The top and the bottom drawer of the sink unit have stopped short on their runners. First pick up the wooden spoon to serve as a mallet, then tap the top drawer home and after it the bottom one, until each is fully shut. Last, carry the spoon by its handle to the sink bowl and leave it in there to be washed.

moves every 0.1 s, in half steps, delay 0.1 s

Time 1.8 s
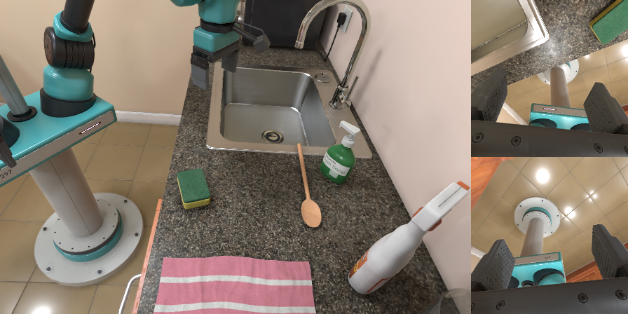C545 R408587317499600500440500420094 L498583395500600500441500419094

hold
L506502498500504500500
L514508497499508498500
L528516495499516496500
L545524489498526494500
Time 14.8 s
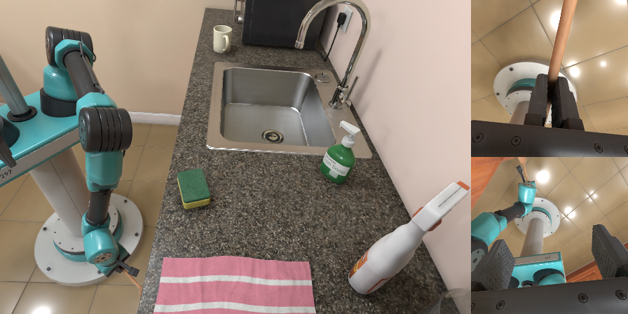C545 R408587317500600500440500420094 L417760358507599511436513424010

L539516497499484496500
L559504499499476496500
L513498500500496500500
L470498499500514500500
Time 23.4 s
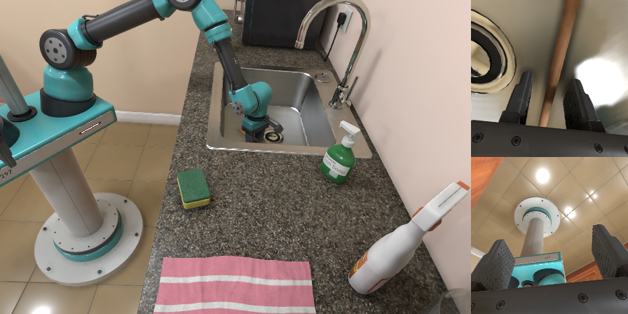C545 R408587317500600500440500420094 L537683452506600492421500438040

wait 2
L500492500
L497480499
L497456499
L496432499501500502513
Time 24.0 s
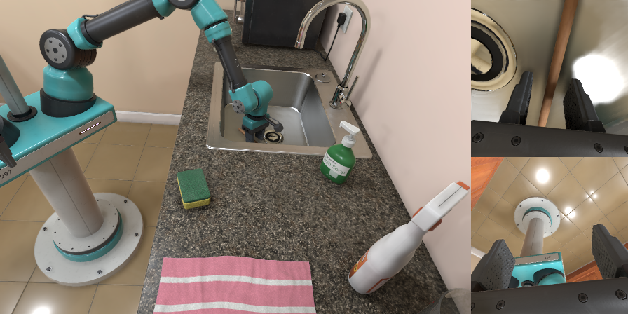C545 R408587317500600500440500420094 L537681452506600492421500438040

L496410501
L494400500500500500527
L494392500
L494392500500500500523
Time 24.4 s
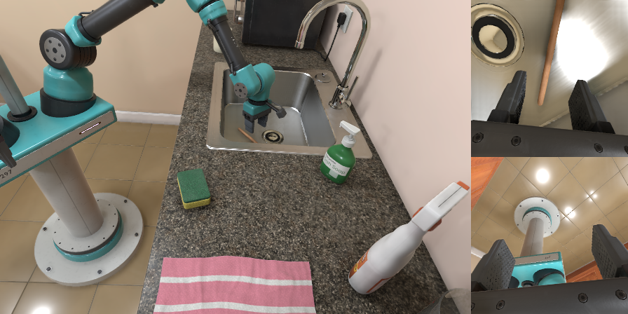C545 R408587317499600500440500420094 L536663452506600493421500438058

L489394497
L482402489500500500518
L468410479
L456418470
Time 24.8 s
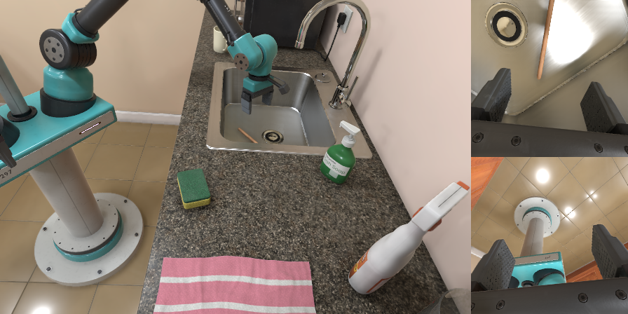C545 R408587317499600500440500420094 L534640451506600492421500438089

L448430465
L448444465
L459460472499500503500
L475474481
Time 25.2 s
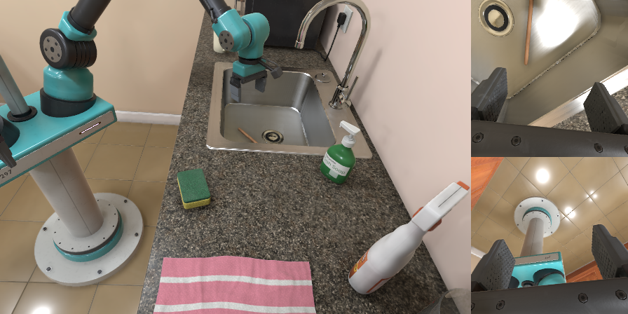C545 R408587317499600500440500420094 L523624444506600493422501438093

L488490489
L494496496
hold
hold
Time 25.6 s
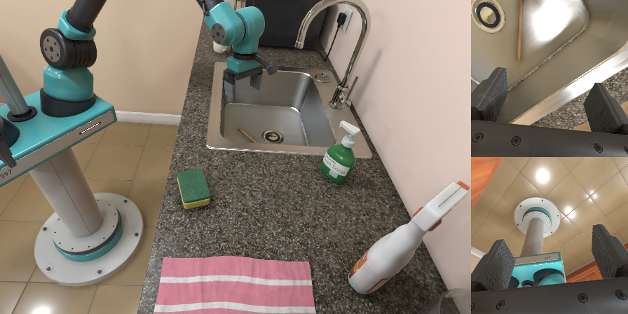C545 R408587317499600500440500420094 L519621441505600492422499438093

hold
hold
hold
hold
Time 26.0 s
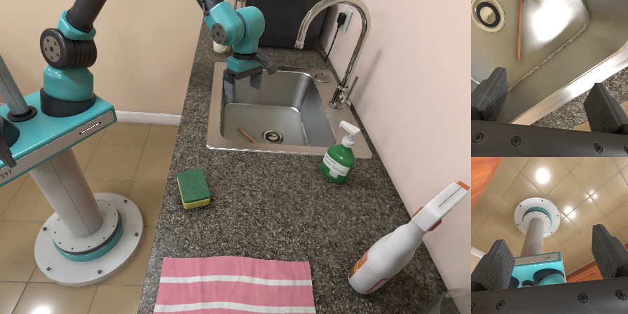C545 R408587317500600500440500420094 L519621442505600492422499438093

hold
hold
hold
hold
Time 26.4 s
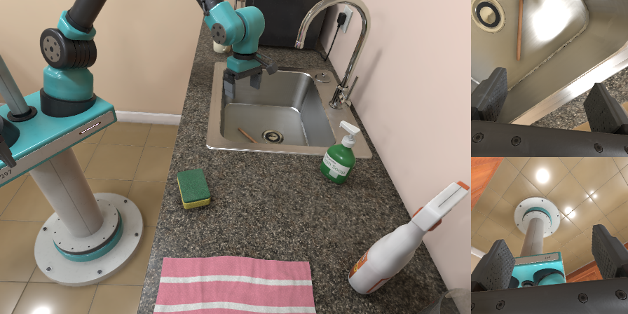C545 R408587317500600500440500420094 L519621442505600492422499438093

done
